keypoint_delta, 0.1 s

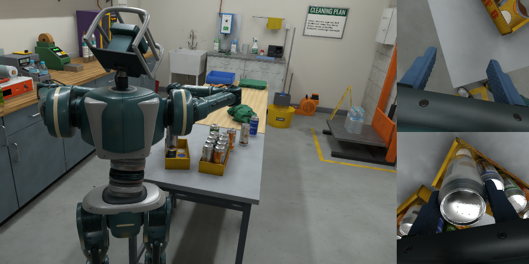R -90 616 1501, 0 100 0, -77 0 64, 57. L -280 617 1470, 28 90 33, 77 -1 -64, 68. Base. Camera 1659, 3 39 92, 100 -7 0

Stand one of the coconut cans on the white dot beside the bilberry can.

R501533502494500505509500493 L500500500 B500500500
